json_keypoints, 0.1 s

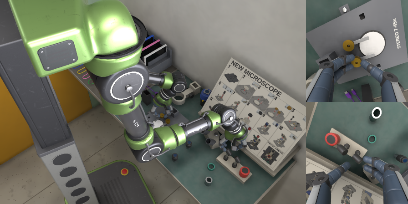R 538 -250 845, 0 0 -100, -79 61 0, 30, tips 0 -24 146, 12 23 147, -12 23 146. L 383 93 768, 0 0 -100, -97 24 0, 14, tips 0 17 144, 12 -14 146, -12 -14 145. Base. Camera -59 -692 1991, 28 56 -78, 89 -45 0
{"right": {"points": [538.3, -249.7, 964.7, 558.4, -265.3, 844.8, 518.5, -234.7, 844.7], "thumb": [0.0, -24.3, 145.5], "index": [11.5, 23.3, 146.9], "middle": [-11.5, 22.8, 146.2]}, "left": {"points": [383.1, 92.8, 888.3, 366.7, 96.7, 768.3, 399.4, 88.6, 768.3], "thumb": [0.0, 16.8, 144.1], "index": [11.5, -14.0, 145.7], "middle": [-11.5, -14.2, 145.5]}, "base": [0.0, 0.0, 0.000]}

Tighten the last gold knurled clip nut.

{"right": {"points": [538.2, -249.9, 964.7, 558.2, -265.3, 844.7, 518.7, -235.0, 844.6], "thumb": [0.0, -24.0, 145.6], "index": [11.5, 24.0, 146.9], "middle": [-11.5, 23.1, 146.3]}, "left": {"points": [384.0, 92.5, 891.7, 373.7, 94.3, 771.7, 394.0, 90.5, 771.7], "thumb": [0.0, 16.8, 143.1], "index": [11.5, -14.0, 144.7], "middle": [-11.5, -15.2, 145.5]}}
